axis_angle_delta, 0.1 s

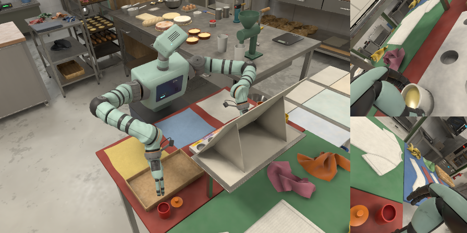R 652 -412 989, 0 0 -100, 87 -50 0, 66, tips 13 1 105, 18 79 105, 4 79 105. L 588 147 904, 0 0 -100, -97 26 -1, 43, tips 12 -11 105, 18 -66 105, 3 -66 105. Base. Camera 1230 -691 1828, -66 43 -62, 59 80 -7

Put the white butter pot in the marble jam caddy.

right gripper: 6.6; thumb: 0.0 0.0 0.0; index: 0.0 0.0 0.0; middle: 0.0 -0.1 0.0
left position: 0.0 0.0 -0.5; gripper: 2.8; thumb: 0.2 -2.0 -0.3; index: 0.0 1.2 -0.2; middle: 0.1 0.8 -0.2
base: 0.0 0.0 0.0
